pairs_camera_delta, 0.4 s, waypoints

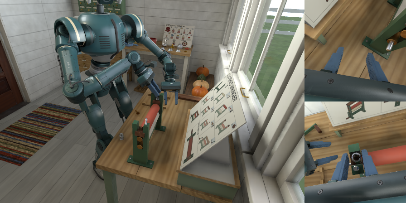R 27 -46 896, 59 77 26, -27 48 -83, 29. L 110 6 1020, 2 99 -15, -100 1 -9, 51. Base. Camera 1360, 4 -86 -51

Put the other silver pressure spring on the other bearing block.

R: position x=-10 y=-20 z=-9 rotation rx=+0.0 ry=+0.0 rz=-0.2 grip=+9 | L: position x=+0 y=+0 z=+0 rotation rx=+0.0 ry=+0.1 rz=+0.7 | base forward=-1 left=+0 turn_left=+0.0
